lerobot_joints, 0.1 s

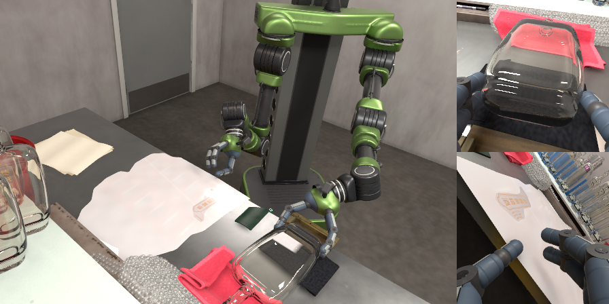R joints 37 2 141 25 -100 28, 511 -471 787, 83 -52 -19, -16 -55 82, 20, tips 0 -20 146, 12 17 147, -12 18 147. L joints -26 67 27 70 -60 28, 820 -287 805, 69 -63 -35, -67 -74 0, 103, tips 0 61 146, 12 -58 147, -12 -60 147. Torso joints 268. Camera 1350 -570 1403, -83 13 -55, 11 99 7
{"right_j1.pos": 36.7, "right_j2.pos": 2.3, "right_j3.pos": 141.0, "right_j4.pos": 24.6, "right_j5.pos": -99.5, "right_j6.pos": 27.5, "right_grip.pos": 16, "right_thumb_x.pos": 0.0, "right_thumb_y.pos": -19.6, "right_thumb_z.pos": 145.9, "right_index_x.pos": 11.5, "right_index_y.pos": 17.5, "right_index_z.pos": 146.8, "right_middle_x.pos": -11.5, "right_middle_y.pos": 18.1, "right_middle_z.pos": 146.6, "left_j1.pos": -26.4, "left_j2.pos": 67.2, "left_j3.pos": 26.9, "left_j4.pos": 69.6, "left_j5.pos": -60.4, "left_j6.pos": 27.8, "left_grip.pos": 82, "left_thumb_x.pos": 0.0, "left_thumb_y.pos": 61.1, "left_thumb_z.pos": 145.7, "left_index_x.pos": 11.5, "left_index_y.pos": -58.4, "left_index_z.pos": 147.1, "left_middle_x.pos": -11.5, "left_middle_y.pos": -59.7, "left_middle_z.pos": 147.3, "t1.pos": 267.9}

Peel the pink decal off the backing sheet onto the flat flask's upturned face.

{"right_j1.pos": 39.6, "right_j2.pos": -0.3, "right_j3.pos": 141.6, "right_j4.pos": 23.4, "right_j5.pos": -98.5, "right_j6.pos": 13.3, "right_grip.pos": 16, "right_thumb_x.pos": 0.0, "right_thumb_y.pos": -19.7, "right_thumb_z.pos": 146.1, "right_index_x.pos": 11.5, "right_index_y.pos": 17.8, "right_index_z.pos": 146.9, "right_middle_x.pos": -11.5, "right_middle_y.pos": 18.9, "right_middle_z.pos": 146.5, "left_j1.pos": -26.4, "left_j2.pos": 67.1, "left_j3.pos": 27.1, "left_j4.pos": 69.6, "left_j5.pos": -60.5, "left_j6.pos": 27.8, "left_grip.pos": 70, "left_thumb_x.pos": 0.0, "left_thumb_y.pos": 52.3, "left_thumb_z.pos": 146.9, "left_index_x.pos": 11.5, "left_index_y.pos": -53.0, "left_index_z.pos": 148.5, "left_middle_x.pos": -11.5, "left_middle_y.pos": -53.7, "left_middle_z.pos": 148.2, "t1.pos": 267.9}
